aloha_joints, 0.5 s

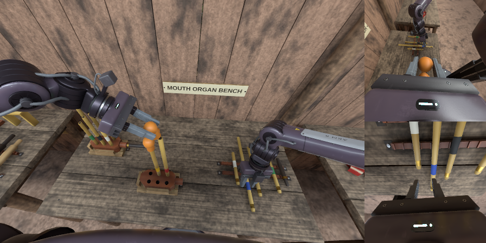R joints 78 55 -108 102 -73 0 133, 357 -261 80, -27 4 -96, 5 -100 -5, 34. L joints -43 100 51 131 -38 42 72, 372 108 413, -3 -83 -56, -100 4 0, 36. Torso joints 825. Base. Camera 133 6 733, 65 5 -76, 8 -100 0
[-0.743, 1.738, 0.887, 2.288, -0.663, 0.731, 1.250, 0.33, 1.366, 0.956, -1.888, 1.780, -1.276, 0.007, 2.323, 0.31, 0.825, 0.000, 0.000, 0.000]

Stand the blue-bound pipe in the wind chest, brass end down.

[-0.739, 1.737, 0.890, 2.290, -0.665, 0.734, 1.253, 0.00, 1.452, 0.885, -2.024, 1.651, -1.306, 0.150, 2.322, 0.31, 0.824, 0.000, 0.000, 0.000]
